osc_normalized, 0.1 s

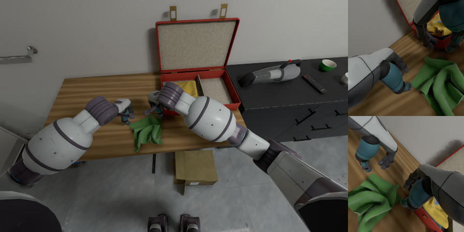R 561 88 99, 0 -1 -100, 88 48 0, 34, tips 21 31 153, 30 86 154, 5 86 154. L 533 238 79, 0 0 -100, -100 -1 0, 35, tips 22 -31 153, 30 -86 154, 6 -85 154. Base. Head 0 56. Camera 111 0 728, 56 0 -83, 0 -100 0

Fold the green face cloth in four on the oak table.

[0.018, 0.007, -0.024, 0.000, 0.000, 0.000, 0.42, 0.000, 0.000, 0.000, 0.000, 0.000, 0.000, 0.000, 0.000, 0.000, 0.009, -0.003, -0.018, 0.000, 0.000, -0.007, 0.43, 0.000, 0.000, 0.000, 0.000, 0.000, 0.000, 0.000, 0.000, 0.000, 0.000, 0.000, 0.000, 0.000, 0.000]
